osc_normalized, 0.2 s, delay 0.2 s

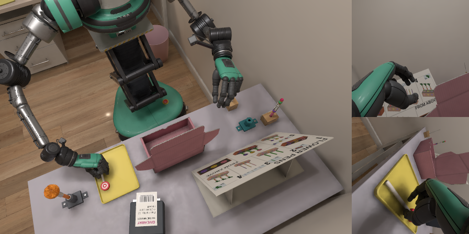R 549 -378 21, 54 -2 -84, 10 99 4, 10, tips 15 29 124, 15 65 126, 6 43 74, -10 40 66, -21 39 59. L 650 86 327, 48 -48 -73, -81 9 -58, 26, tips 15 -26 125, 24 -68 125, 6 -67 125, -10 -40 66, -21 -39 60. Camera 924 -206 950, -42 21 -88, 51 86 -4

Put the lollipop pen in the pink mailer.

[0.000, -0.015, -0.031, 0.000, 0.000, 0.000, 0.81, 0.000, 0.006, 0.000, -0.001, -0.013, 0.000, 0.000, 0.000, 0.000, 0.000, 0.000, 0.000, 0.000, 0.000, 0.000, 0.000, 0.000, 0.000, 0.000, 0.000, 0.000, 0.47, 0.000, 0.000, 0.000, 0.000, 0.000, 0.000, 0.000, 0.000, 0.000, 0.000, 0.000, 0.000, 0.000, 0.000, 0.000]
